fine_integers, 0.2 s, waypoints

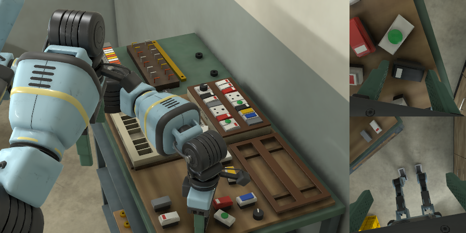R 428 -62 359, 0 0 -100, 0 -100 0, 110. L 627 32 43, 0 0 -100, -20 -98 0, 56. Base. Camera 628 -751 934, -6 79 -60, 100 6 -2
42762,-6197,35876,-31381,26,-46,11000,62737,3178,4279,31219,-3087,-27,5568,0,0,0

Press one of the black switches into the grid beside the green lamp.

42756,-6188,35877,-31382,25,-47,11000,62776,3161,4080,31216,-3088,-19,5568,-1,1,0
